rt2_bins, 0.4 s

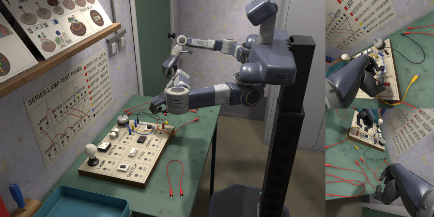R 556 -263 159, 0 0 -100, 50 87 0, 6, tips 18 31 105, 18 61 106, 6 43 73, -10 40 65, -21 39 59. L 513 102 115, -1 0 -100, -94 -33 0, 9, tips 18 -30 106, 18 -65 108, 7 -43 75, -10 -40 66, -21 -39 60. Base. Camera 80 1294 874, 29 -82 -50, -95 -30 -5

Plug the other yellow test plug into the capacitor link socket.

0 128 128 128 128 128 128 229 128 122 130 126 136 132 128 128 129 128 128 130 128 128 130 116 77 93 129 126 187 230 128 128 128 128 128 128 128 128 128 128 128 128 128 128 128 128 128 128
